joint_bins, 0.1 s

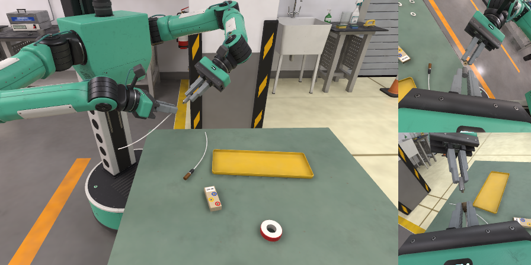R joints 80 63 -80 112 -60 36 -37, 599 -159 1014, 32 84 -44, 93 -35 -1, 10. L joints 105 17 -107 75 -19 58 130, 623 -95 1042, -28 -77 -57, -93 7 37, 12. Torso joints 558. Camera 1102 -624 1366, -54 64 -55, 77 64 -1

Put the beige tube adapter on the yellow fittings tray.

127 128 129 128 129 128 126 0 128 127 128 128 128 127 128 21 128
